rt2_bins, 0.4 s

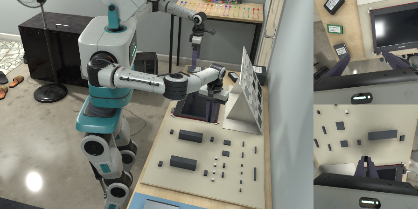R 520 -87 86, 0 0 -100, -92 40 0, 12. L 452 382 149, 0 0 -100, -17 -98 0, 128. Base. Camera 359 -1287 1003, -6 81 -58, 100 9 1

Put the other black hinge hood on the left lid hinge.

0 110 199 128 127 129 109 237 128 128 128 128 128 128 0 128 128 128
